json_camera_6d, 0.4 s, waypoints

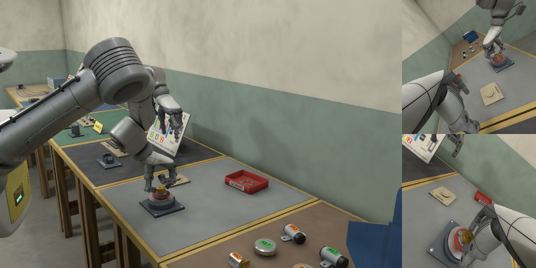R -126 175 1138, 1 96 29, 82 -17 55, 19, tips 16 26 122, 17 75 124, 7 47 80, -11 44 71. L -120 -3 1387, 2 96 28, -67 -19 72, 45, tips 12 -9 134, 16 -92 135, 7 -47 80, -11 -43 71. Base. Camera 556, -1 -96 -29
{"right": {"position": [-0.126, 0.175, 1.138], "rotation": [-0.575, -0.228, 0.786, 0.818, -0.173, 0.549], "gripper": 0.019, "thumb": [0.016, 0.026, 0.122], "index": [0.017, 0.075, 0.124], "middle": [0.007, 0.047, 0.080], "ring": [-0.011, 0.044, 0.071]}, "left": {"position": [-0.120, -0.003, 1.387], "rotation": [-0.741, 0.203, -0.640, -0.671, -0.188, 0.717], "gripper": 0.045, "thumb": [0.012, -0.009, 0.134], "index": [0.016, -0.092, 0.135], "middle": [0.007, -0.047, 0.080], "ring": [-0.011, -0.043, 0.071]}, "base": [0.000, 0.000, 0.000]}

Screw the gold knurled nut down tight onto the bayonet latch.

{"right": {"position": [-0.126, 0.174, 1.139], "rotation": [-0.574, -0.232, 0.785, 0.819, -0.173, 0.548], "gripper": 0.011, "thumb": [0.017, 0.031, 0.122], "index": [0.018, 0.069, 0.124], "middle": [0.007, 0.047, 0.079], "ring": [-0.011, 0.044, 0.071]}, "left": {"position": [-0.120, -0.003, 1.387], "rotation": [-0.741, 0.202, -0.640, -0.671, -0.188, 0.717], "gripper": 0.045, "thumb": [0.012, -0.009, 0.134], "index": [0.016, -0.092, 0.135], "middle": [0.007, -0.047, 0.080], "ring": [-0.011, -0.043, 0.071]}, "base": [0.000, 0.000, 0.000]}
